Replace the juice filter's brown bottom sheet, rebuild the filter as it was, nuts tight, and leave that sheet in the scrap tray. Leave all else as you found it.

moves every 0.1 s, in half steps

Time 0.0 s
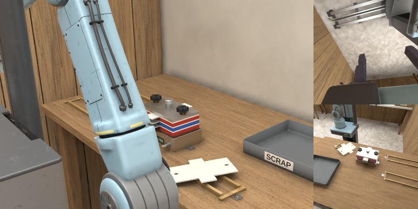C520 R404588506500600499558499418072e459513450

hold
R517500507
R542500515500502500500
R573500523500504500500
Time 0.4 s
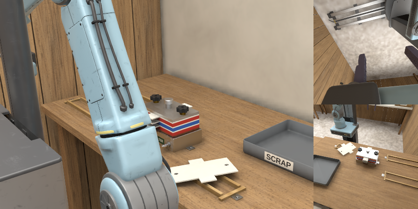C520 R410588508500600499557500418072e461513450

R593502527500504500500
R607502529500506500500
R611502525500506500500
R608502521500504500500
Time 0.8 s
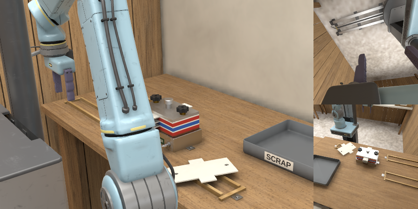C520 R434588514500600500554500416072e469510447

R611502515500504498500
R612502509500506498500
R611502505500506500500
R611500501500506500500
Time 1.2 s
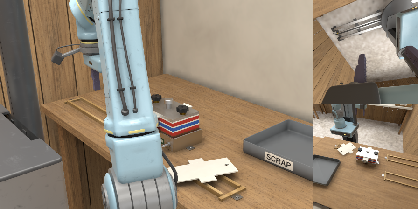C520 R458589516500600500550500414072e477508443

R612502495500506500500
R613502489500506498500
R612502485500506498500
R611502479500506500500
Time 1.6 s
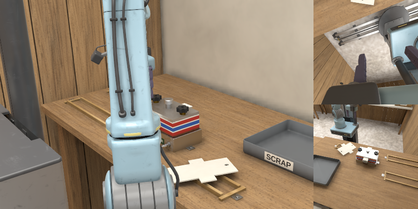C520 R479589514500600500547500412072e482507439

R608502472500506500500
R608502468500506498500
R605502464500506498500
R601502459500506500500
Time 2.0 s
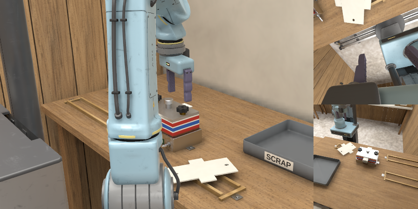C520 R502590508500600501543501410072e487506434

R602502453498508500500
R601500449
R596502444500506498500
R583502448500506498500
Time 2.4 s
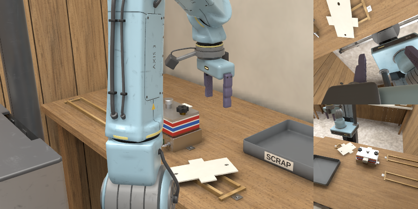C520 R526590495500600500538500408072e490506431

R565502457500504500500
R542500474
R516500488
hold
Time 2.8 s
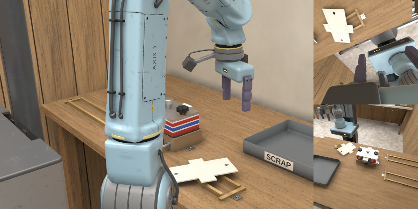C520 R534590490500600500537501407072e491506430

hold
hold
B500502500
B500508500
B500517500
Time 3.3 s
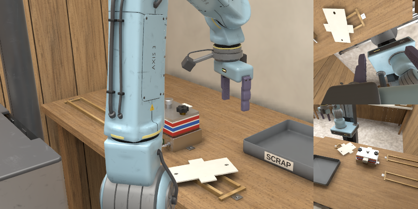C520 R533590491500600500538501407072e490506431

R500500502 B500525500
B500534500
B500540499
B500546499
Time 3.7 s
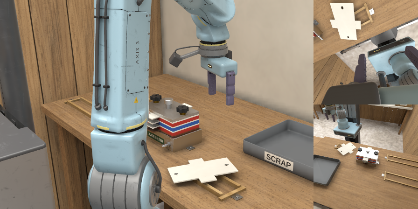C520 R525590503500600500537500407072e482506442

B500552500
B500557500
B500561499
B500566499
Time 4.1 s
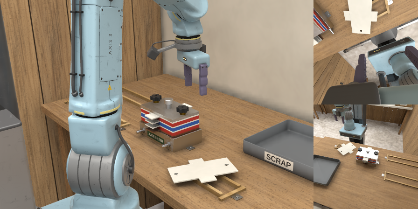C520 R514590520500600500537500407072e469506462

B500568500
B499567500
B499568499
B500568499
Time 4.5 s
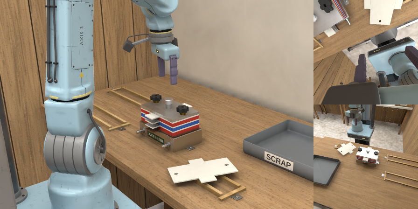C520 R494590547500600500537500407072e451506486

B500565500
B500562500
B500558499
B500554499
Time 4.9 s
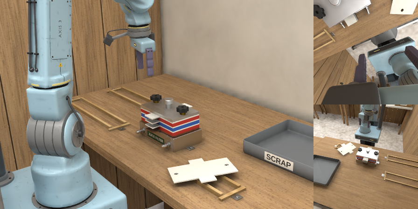C520 R479590570500600500537500407072e436506509

B499548500
B499542500
B500535500
B500526499
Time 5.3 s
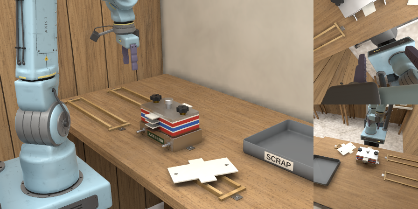C520 R468590585500600500537500407072e425506524

B500518499
B500510500
hold
R500500498
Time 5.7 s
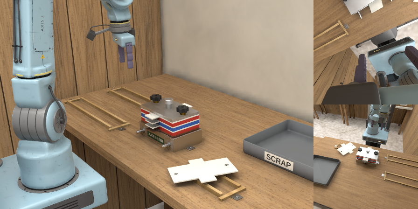C520 R465590589500600500537500407072e422506528

hold
hold
hold
R511508506500524500475
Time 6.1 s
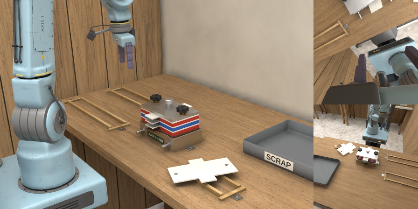C520 R466590589500600500535500406072e422506528

R522518514500552500500
R535532522500578500500
R543540523500596500500
R547546525500604500500
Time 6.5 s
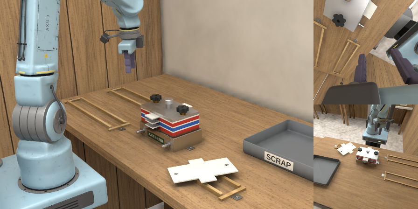C520 R474598594500600500474500403047e426508538

R545546525502602500500
R542550527502602500500
R544550527500602500500
R545548525500602500500
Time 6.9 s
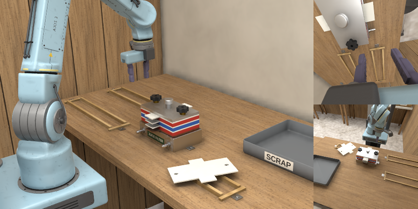C520 R483608599500600500414500449047e431513553

R545548525500602500500e510536576
R545552525500604500500
R542550527500598498500
R535544520502582498500
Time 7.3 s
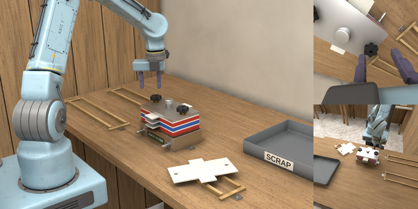C520 R492618605500600499401500514047e434522570

R524534514502560500500
R513518508502532500500
hold
R498500500
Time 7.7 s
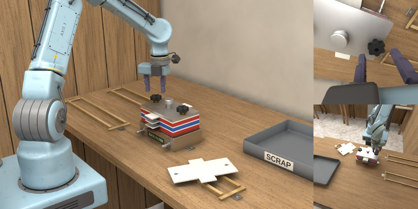C520 R495623607500600500409500542047e435526576

hold
R500502500
R498512500500500500500
R496526501498502500500
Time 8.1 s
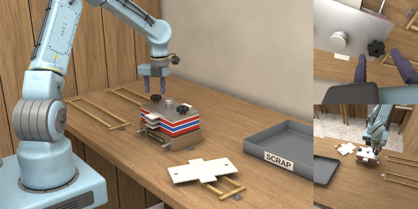C520 R495624606500600500409500541047e435527576

R493532503
R493528503
R498516500
hold
